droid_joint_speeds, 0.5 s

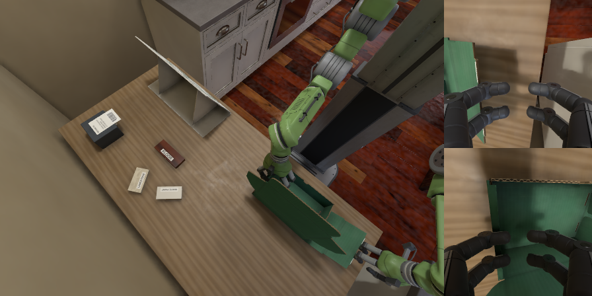R joints -5 -25 59 61 48 -105 -54, 474 -95 880, 13 28 -95, -5 96 27, 20, tips 19 -16 128, 18 19 131, -18 19 130, -18 -19 131. L joints 21 -11 53 48 47 -114 -72, 468 302 848, 1 -17 -98, -1 98 -17, 23, tips 19 20 131, 18 -18 130, -18 -19 130, -18 20 131. Torso joints 810. Base. Camera 767 -116 1625, -31 -27 -91, -69 73 2

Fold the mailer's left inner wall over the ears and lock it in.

[0.00, 0.05, -0.11, 0.07, 0.01, -0.02, 0.01, 0.80, 0.000, -0.006, 0.006, 0.000, 0.000, 0.000, 0.000, 0.000, 0.000, 0.000, 0.000, 0.000, -0.27, -0.22, 0.25, 0.22, 0.19, -0.30, 0.48, 0.79, 0.000, 0.000, 0.000, 0.000, -0.002, 0.001, 0.000, 0.000, 0.000, 0.000, 0.000, 0.000, 0.005, 0.000, 0.000, 0.000]
